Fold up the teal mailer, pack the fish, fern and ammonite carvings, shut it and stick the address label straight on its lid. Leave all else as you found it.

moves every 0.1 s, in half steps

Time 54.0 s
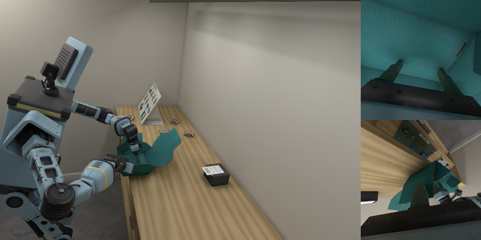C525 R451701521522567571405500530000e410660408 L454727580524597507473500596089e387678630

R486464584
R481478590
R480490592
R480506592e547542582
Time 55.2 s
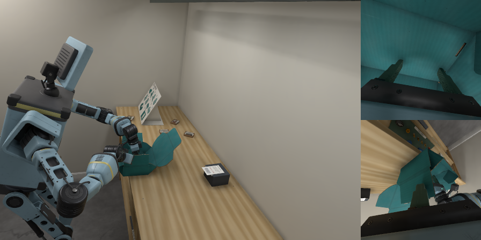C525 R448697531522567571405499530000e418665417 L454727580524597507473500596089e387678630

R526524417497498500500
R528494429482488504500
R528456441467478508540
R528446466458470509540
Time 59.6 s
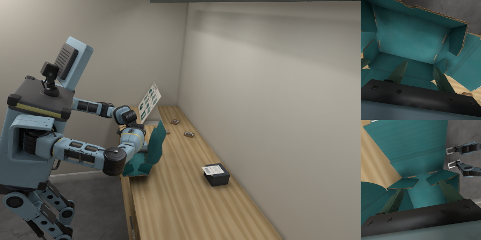C525 R456708543502600500403502475090e443655466 L452704581524597506473501596067e389669633

L473456554486500495460
L464482573479500492500
L459494586477500491500
L456498590477500491500
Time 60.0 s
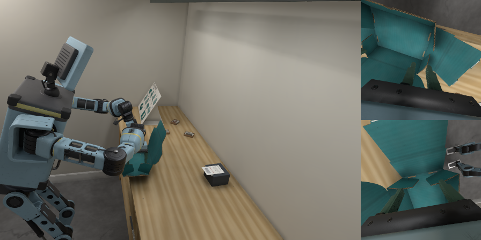C525 R456708543502600500403502475090e443655466 L443697597531595492473517595027e376670649

L456502590474500491500
L455502591474500491500
L458504591475500489500
L465508588477500491500e386486550
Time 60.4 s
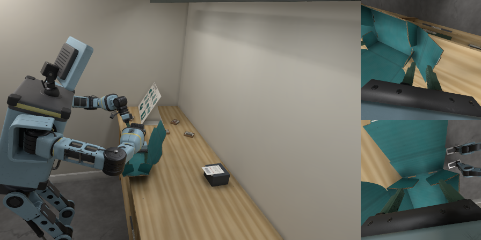C525 R456708543502600500403502475090e443655466 L434697617538589475475536590027e351671665

L479524586477498491500
L491538583475498489500
L504556575475500489500
L515564568475500489500
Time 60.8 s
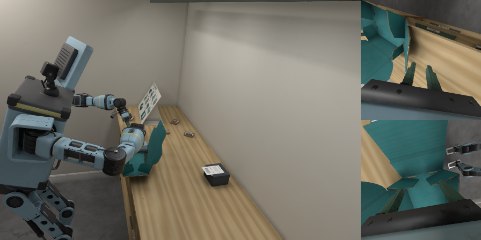C525 R456708543502600500403502475090e443655466 L432704632544581462478551583027e333670670

L516570532483500493500
L516568492
L517554460
L516538447
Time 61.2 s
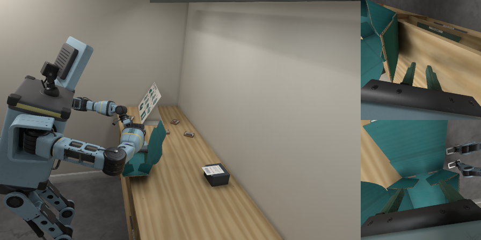C525 R456708543502600500403502475090e443655466 L435718632547576456480558579027e333676667

L511520461
hold
hold
hold
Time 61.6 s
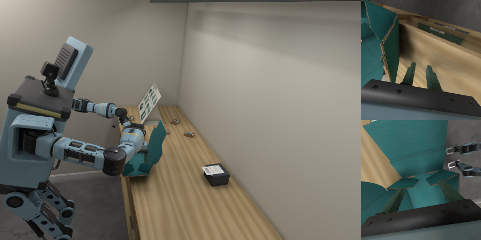C525 R456708543502600500403502475090e443655466 L436720628547576456480558579027e335678666

L511462481518496499526
L521424461537492497533
L526420455538492496500
L523444455531494498500
